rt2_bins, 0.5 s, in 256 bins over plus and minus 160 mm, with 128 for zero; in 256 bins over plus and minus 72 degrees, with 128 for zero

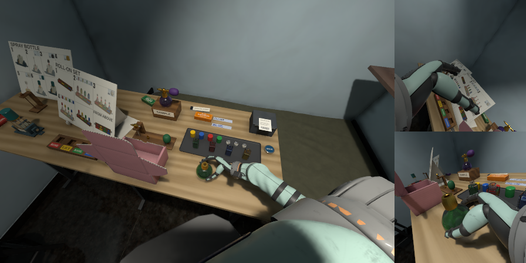R 333 -191 49, 12 85 -51, 99 -14 0, 62, tips 12 2 105, 18 76 105, 3 77 105. L 425 329 381, 67 -73 -14, -75 -66 -11, 81, tips 13 10 103, 20 -89 104, 5 -89 105. Base. Head -24 48. Camera 88 -32 652, 57 -27 -77, -41 -91 2

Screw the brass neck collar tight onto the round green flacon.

0 76 59 135 128 128 128 106 128 128 128 128 128 128 128 128 128 127 128 128 128 128 128 0 128 128 128 128 128 128 128 128 128 128 128 128 128 128
